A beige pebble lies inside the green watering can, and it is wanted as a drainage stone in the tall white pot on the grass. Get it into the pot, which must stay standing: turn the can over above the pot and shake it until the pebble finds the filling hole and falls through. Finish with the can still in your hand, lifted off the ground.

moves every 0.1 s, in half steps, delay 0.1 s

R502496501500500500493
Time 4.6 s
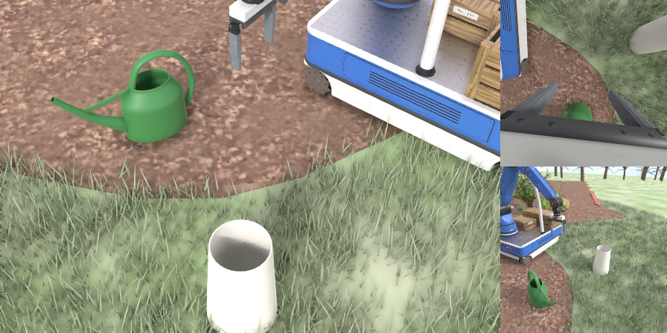C549 R503784593500600500441500419128

R496500502498502499500
R489504505495508497486
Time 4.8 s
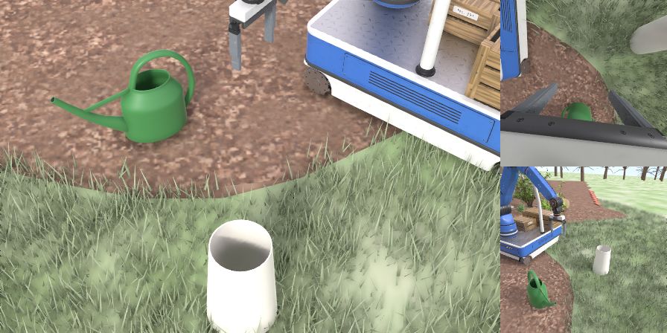C549 R503785593500600500441500420128

R480508508490514493500
R469512513485518490481
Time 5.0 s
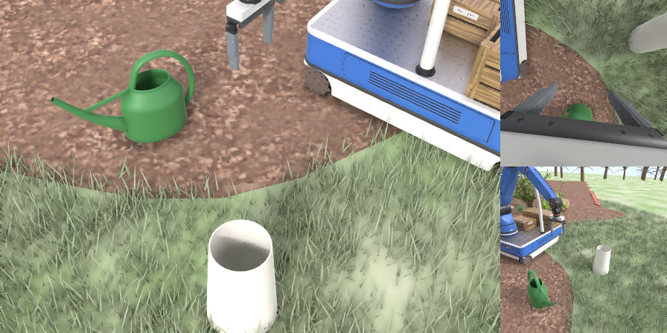C549 R501786594502600497437499423114

R460516516482522487500
R450518519480526486493
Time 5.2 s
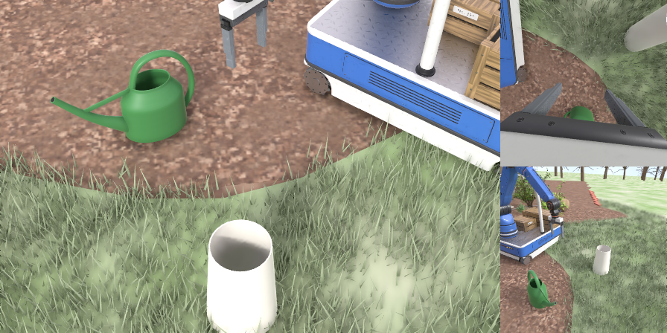C549 R498787595505600492433498426108

R445518520479530488500
R441518522478530490500
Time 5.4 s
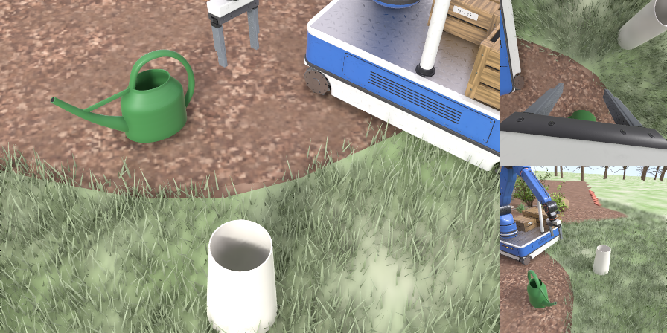C549 R491790598510598482424496435101

R440518524480532491500
R436516526480532491500
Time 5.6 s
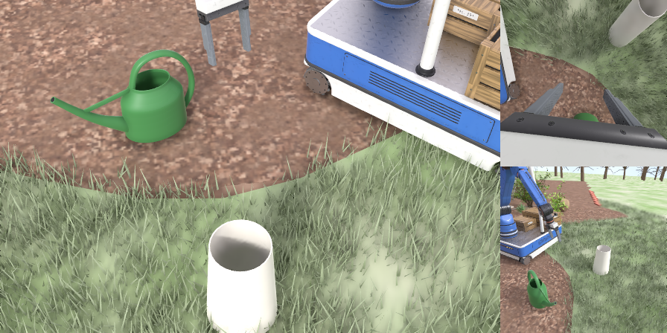C549 R485793600511596474417494445101

R433516527481532492500
R429518529482532495500
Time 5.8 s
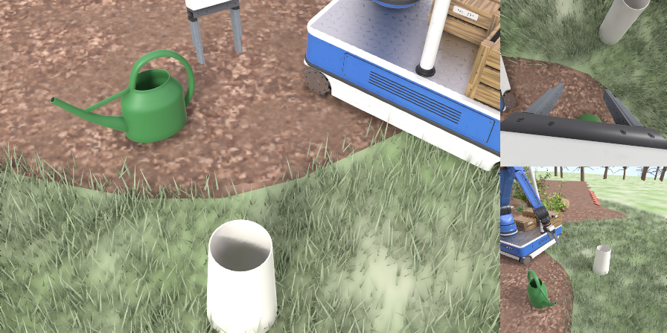C549 R478795603511593466411494455101

R430520532482534495500
R427518535482534497500
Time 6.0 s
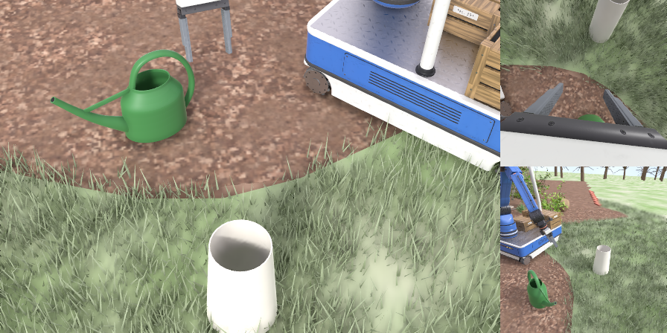C549 R472797605509592461407494463101

R426518536485534497500
R425520538487536498500
